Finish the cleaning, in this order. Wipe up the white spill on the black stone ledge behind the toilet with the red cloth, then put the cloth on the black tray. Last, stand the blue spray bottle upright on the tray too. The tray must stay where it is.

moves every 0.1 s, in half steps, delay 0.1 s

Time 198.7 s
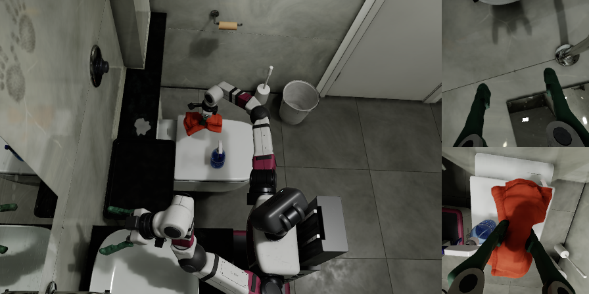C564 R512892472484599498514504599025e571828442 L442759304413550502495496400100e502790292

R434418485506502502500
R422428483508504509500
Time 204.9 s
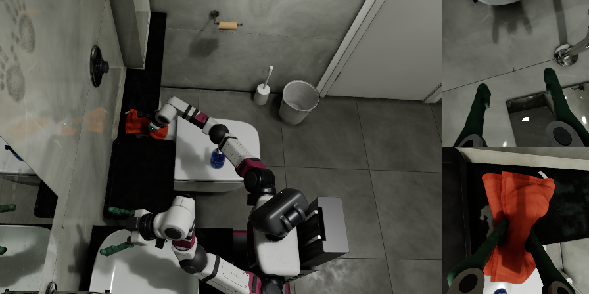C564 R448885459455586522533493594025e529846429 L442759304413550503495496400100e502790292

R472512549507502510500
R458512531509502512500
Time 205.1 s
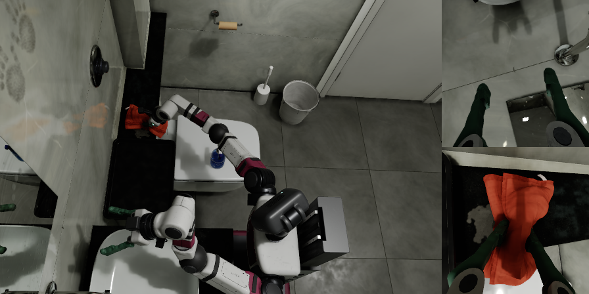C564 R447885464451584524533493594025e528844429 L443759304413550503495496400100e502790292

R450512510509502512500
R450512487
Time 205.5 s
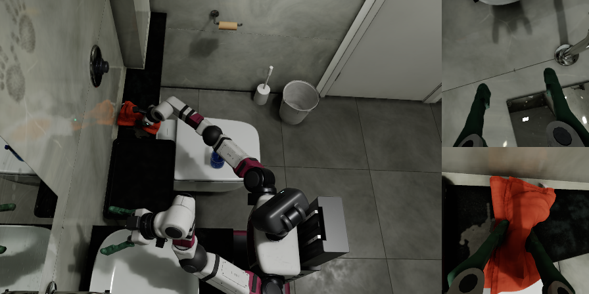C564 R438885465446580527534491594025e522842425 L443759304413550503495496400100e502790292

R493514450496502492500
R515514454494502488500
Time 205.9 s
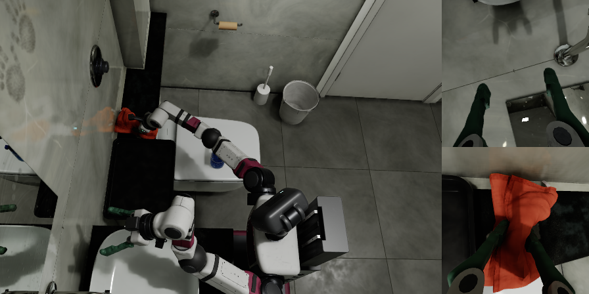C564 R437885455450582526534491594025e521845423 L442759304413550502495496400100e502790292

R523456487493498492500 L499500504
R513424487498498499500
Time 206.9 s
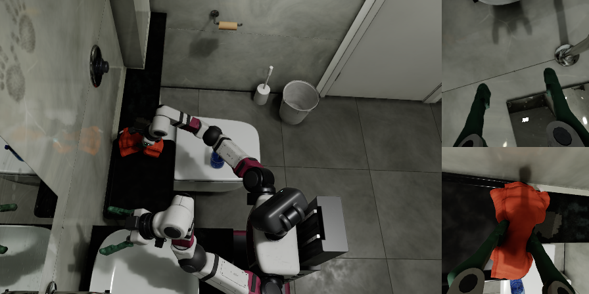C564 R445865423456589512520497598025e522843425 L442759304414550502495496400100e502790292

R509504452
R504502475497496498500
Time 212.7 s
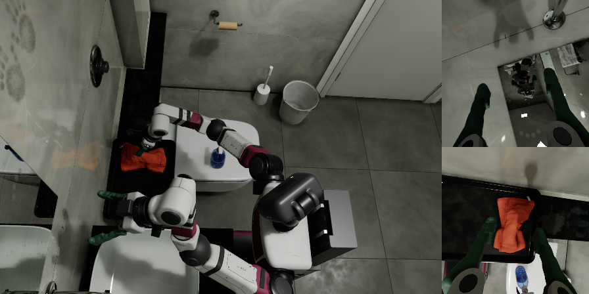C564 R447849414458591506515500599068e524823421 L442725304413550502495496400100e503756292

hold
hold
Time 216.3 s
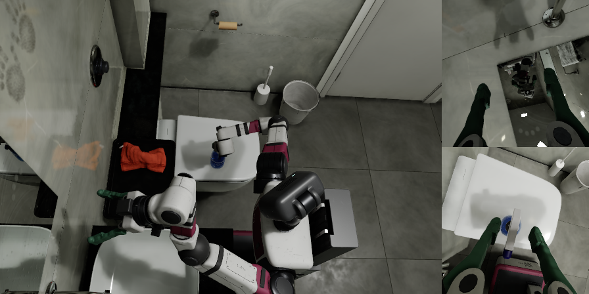C564 R537902442500588547600499501054e589825430 L442724305414550502495496400100e502755292

R501534508
R501528508
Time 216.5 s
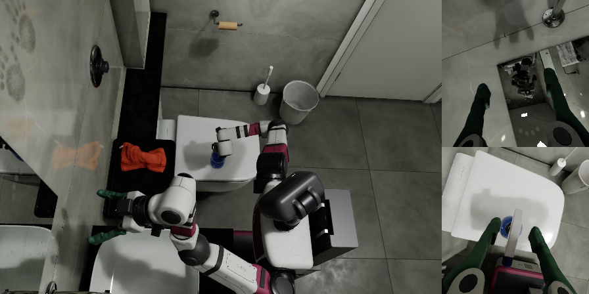C564 R537906443500588547600499501054e589829428 L442724304414550502495496400100e502755292

R499516504
hold
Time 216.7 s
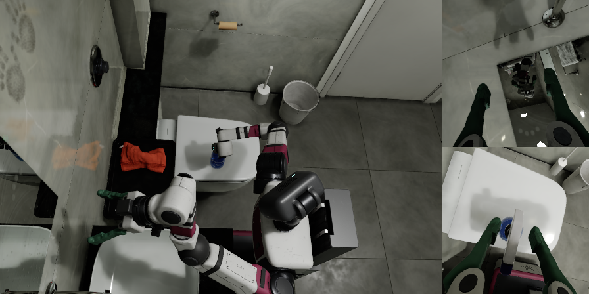C564 R537909444500588547600499501054e590831426 L442724304414550502495496400100e502755292

R500500500
R500500500500500500460
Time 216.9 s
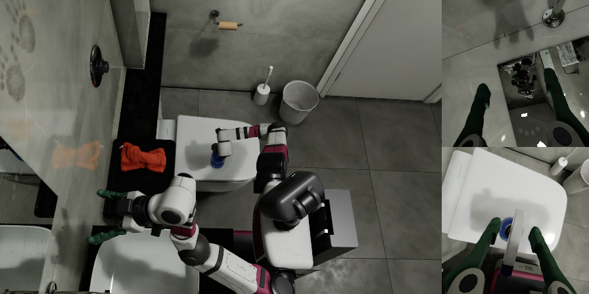C564 R537909444500588547600500501054e589832426 L442724304413550502495496400100e502755292

R500500500500500500460
R500498500500500500460
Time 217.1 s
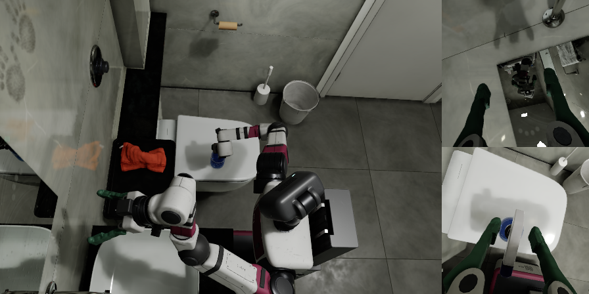C564 R537909444500588547600500501054e589832426 L442724304413550502495496400100e502755292

hold
R500500500500500500460
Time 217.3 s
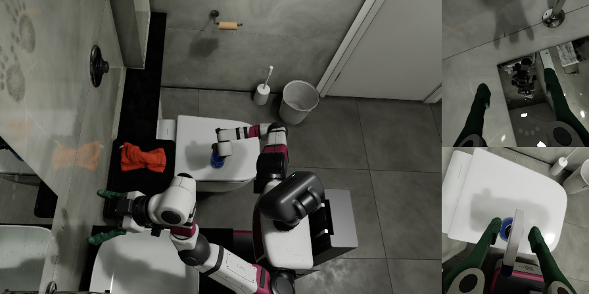C564 R537909444500588547600500501049e589832426 L442724304413550502495496400100e502755292

R500500500500500500460
R500500500500500500463
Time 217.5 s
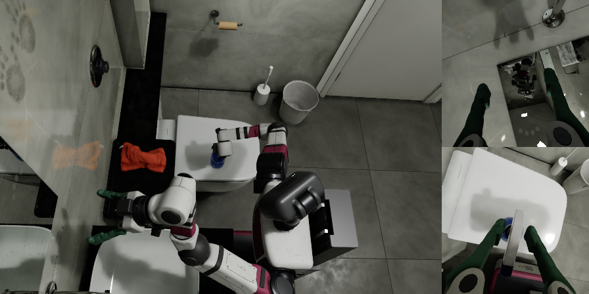C564 R537909444500588547600500501033e589832426 L442724304413550502495496400100e502755292

hold
hold
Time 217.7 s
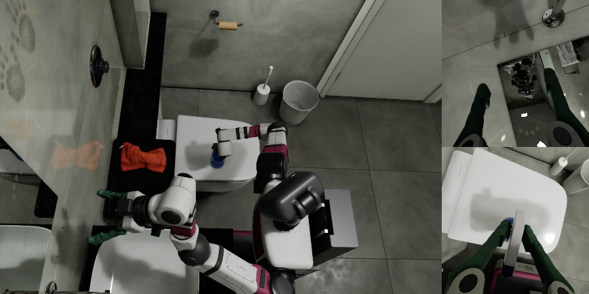C564 R537909444500588547600500501020e589832426 L442724304414550502495496400100e502755292

hold
hold
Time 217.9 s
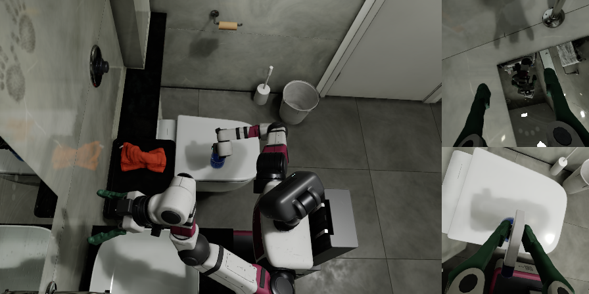C564 R537909444500588547600499501019e589832426 L442724304414550502495496400100e502755292

hold
R501496498
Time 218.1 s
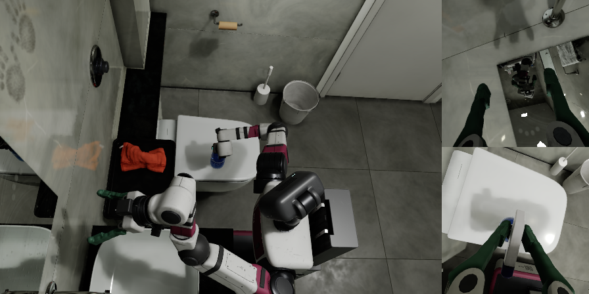C564 R537909444500588547600499501019e589832426 L442724304413550502495496400100e502755292

R500478500
R500456500
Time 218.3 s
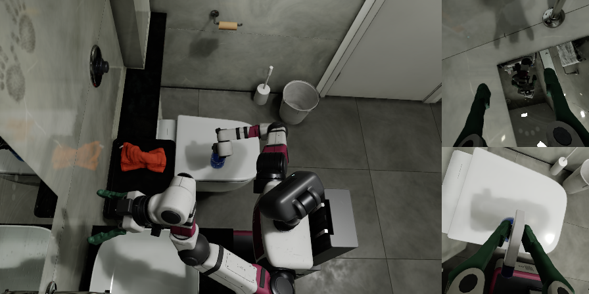C564 R537909444500588547600499501019e590832426 L442724305414550502495496400100e502755292

R501452498
R501458498
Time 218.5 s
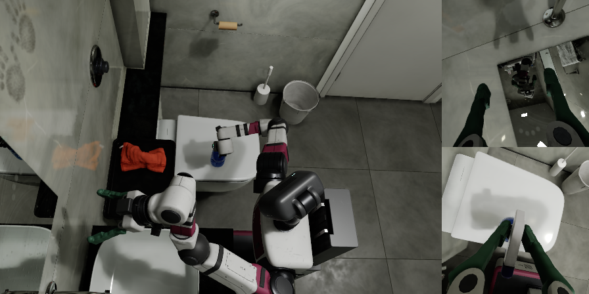C564 R537903444500589547600500501019e589828429 L442724305413550502495496400100e502755292

R501474498
hold
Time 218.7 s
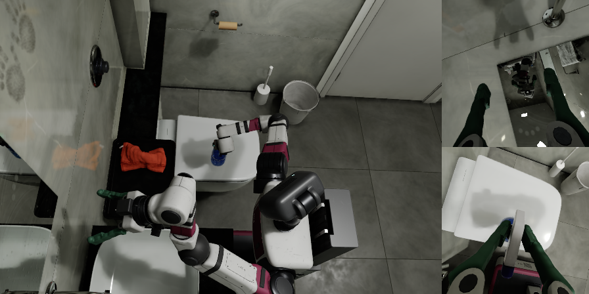C564 R537899444500588547600500501019e589823431 L442724304413550502495496400100e502755292

hold
hold
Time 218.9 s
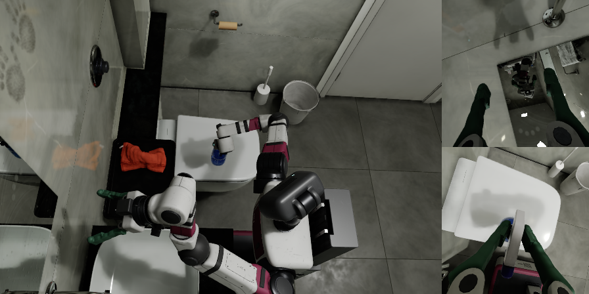C564 R537899444500588547600499501019e589823432 L442724305413550502495496400100e502755292

hold
R493480487500494500500
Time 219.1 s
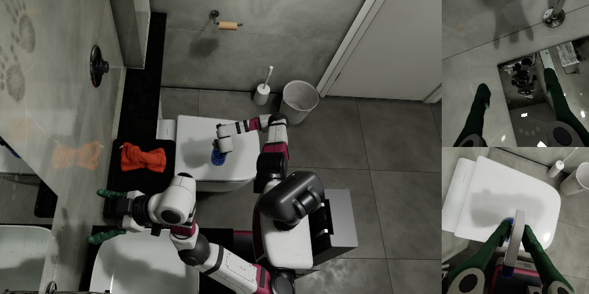C564 R537899444500588547600499501019e589823432 L442724305414550502495496400100e502755292

R486462472500488500500
R482444458500482500500
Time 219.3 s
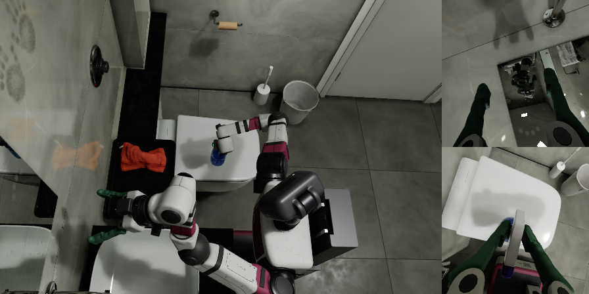C564 R536897442499588547600499504019e588822432 L442724305413550502495496400100e502755292

R475430448500476497500
R472422441500470490500
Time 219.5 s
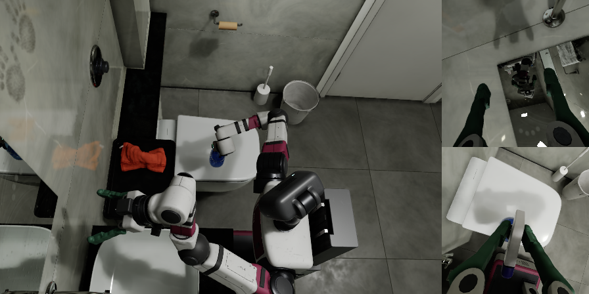C564 R534890437495588546599499512019e587819434 L442724305413550502495496400100e502755292

R471422440499468484500
R473426444499468484500
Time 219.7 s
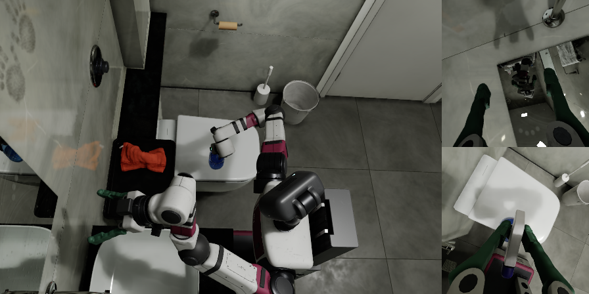C564 R530881430494589546597494524019e583815436 L442724305413550502495496400100e502755292

R475432448499468484500
R474428445497466488500
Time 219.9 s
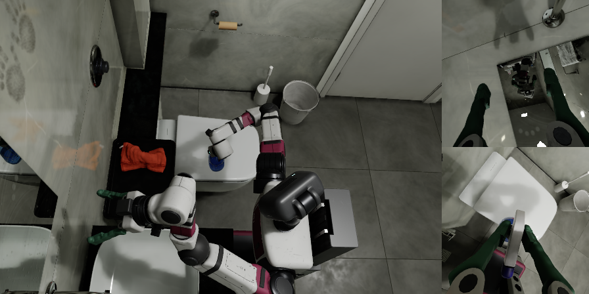C564 R527873424494589545593488535019e577814437 L442724305413550502495496400100e502755292

R471422440495464494500
R469420438491460496500
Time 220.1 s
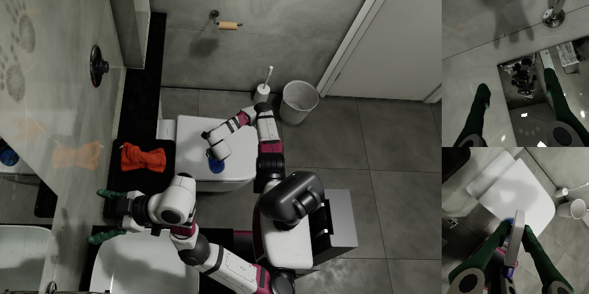C564 R524865418492590542587485548019e571814438 L442724305413550502495496400100e502755292

R467420437487460497500
R463422436483460499500
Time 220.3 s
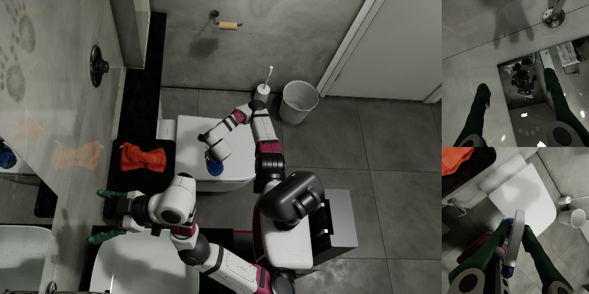C564 R521856411488592537578486561019e564812439 L442724305413550502495496400100e502755292

R456426436482458504500
R445432437482456507500
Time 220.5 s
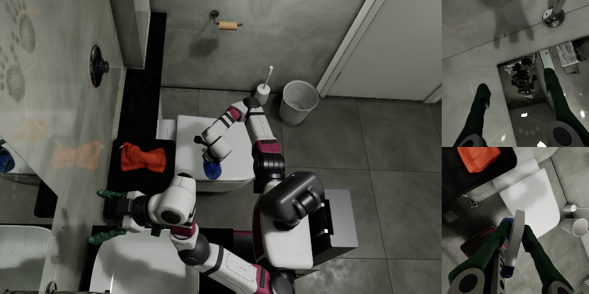C564 R517848404483594528567490573019e557808439 L442724305413550502495496400100e502755292

R432438441483458512500
R417448444487460517500
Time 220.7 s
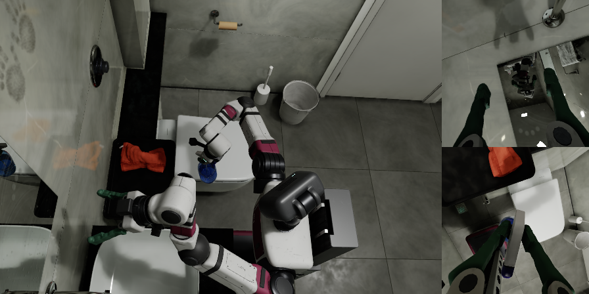C564 R510840398476595519554497584019e550806438 L442724305413550502495496400100e502755292

R408460452491464521500
R402472460495468524500
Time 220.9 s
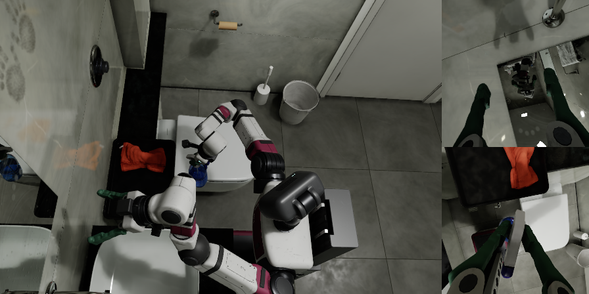C564 R501835392467594511541504591019e543808436 L442724305413550502495496400100e502755292

R397482467497474523500
R395490473498480519500
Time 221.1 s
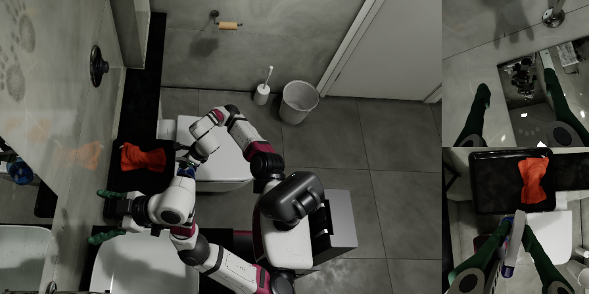C564 R490833388458591505530508595019e536812432 L442724304414550502495496400100e502755292

R394496477501486516500
R393500481500492513500
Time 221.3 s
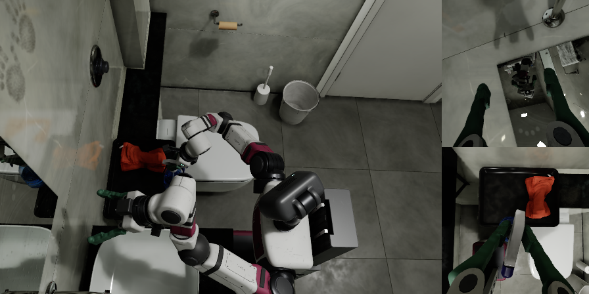C564 R478832385453588502522510597019e530818427 L442724305413550502495496400100e502755292

R395500483501496508500
R395500483505496504500
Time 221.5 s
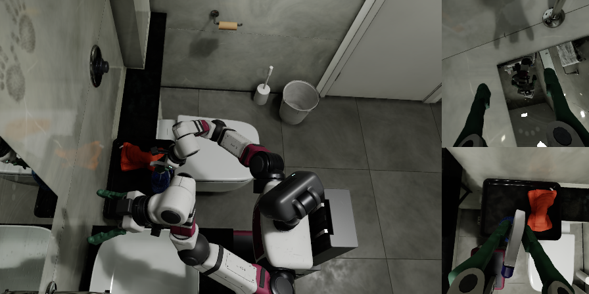C564 R466832383450586501519510598019e524822420 L442724305414550502495496400100e502755292

R398502482508492499500
R402508483512488494500
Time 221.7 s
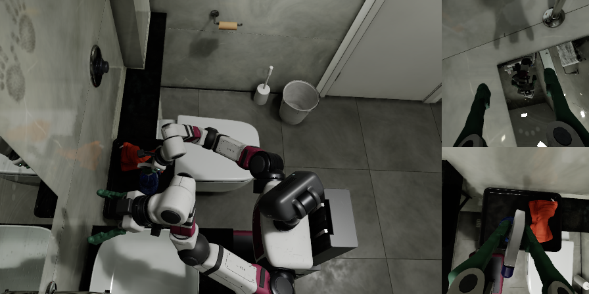C564 R455833381450587502517507598019e518824412 L442724305413550502495496400100e502755292

R413514486512486494500
R437524490507490498500
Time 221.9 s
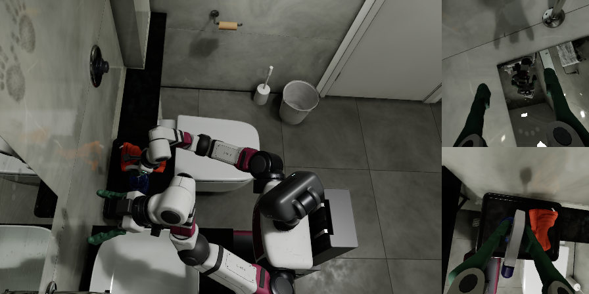C564 R444834379453588504511502599019e511824404 L442724304414550502495496400100e502755292

R468532496503494500500
R489532501
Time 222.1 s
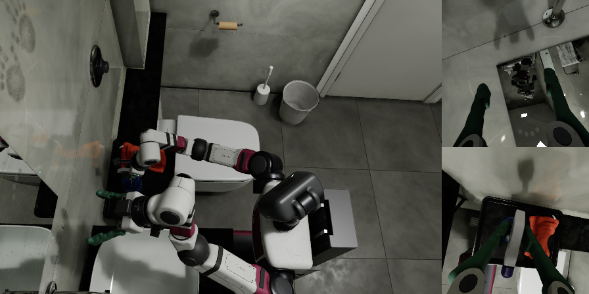C564 R438837378454589504508500600019e507823399 L442724304414550502495496400100e502755292

R498526503499500502500
R502520501
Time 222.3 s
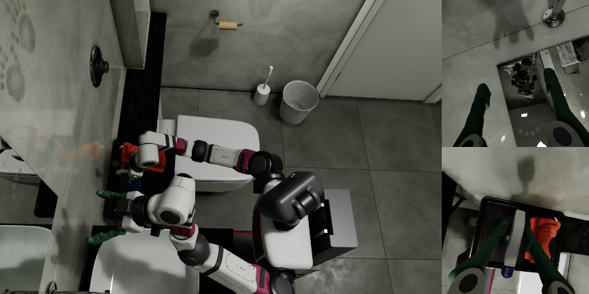C564 R437841378454588504507500600019e508825398 L442724305414550502495496400100e502755292

R503516500
R503510500
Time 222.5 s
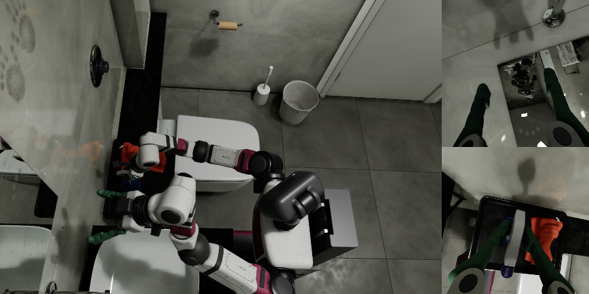C564 R437843378453588503507500600019e509826398 L442724305414550502495496400100e502755292

hold
hold
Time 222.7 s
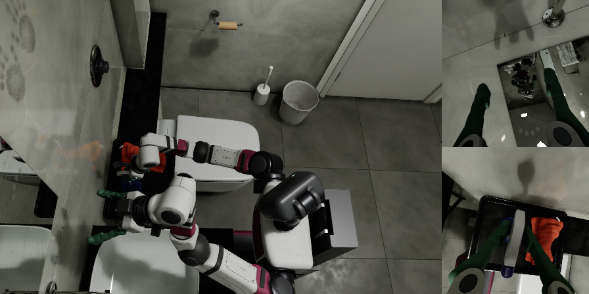C564 R437844378453588503507500600019e510827398 L442724304413550502495496400100e502755292

hold
R500502500500500497540
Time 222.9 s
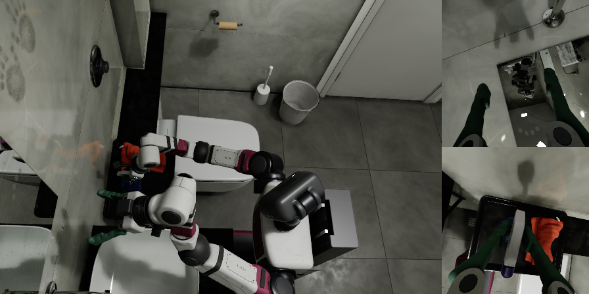C564 R437844378453588503507500600019e510827398 L442724304413550502495496400100e502755292

R500498500501500498540
R507484500500500500540
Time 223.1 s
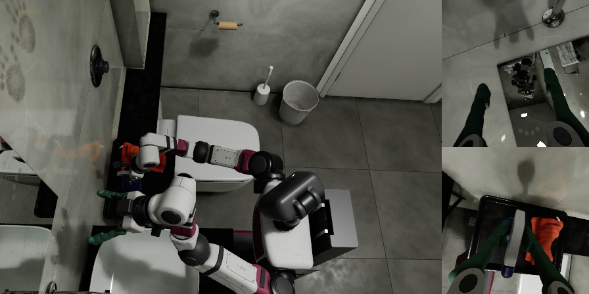C564 R437844378453588503507500600019e509827398 L442724304413550502495496400100e502755292

R514466501500500500540
R524452498500500500536
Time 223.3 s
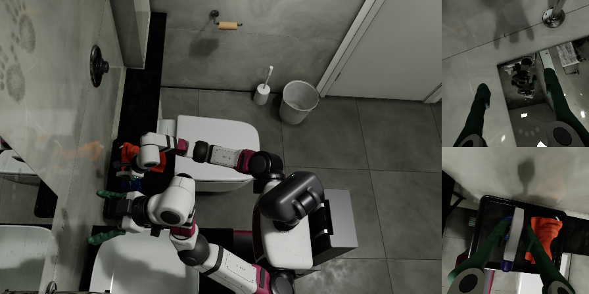C564 R438841378453588504507500600028e509827398 L442724304414550502495496400100e502755292

R531446496
R536442495494498505500
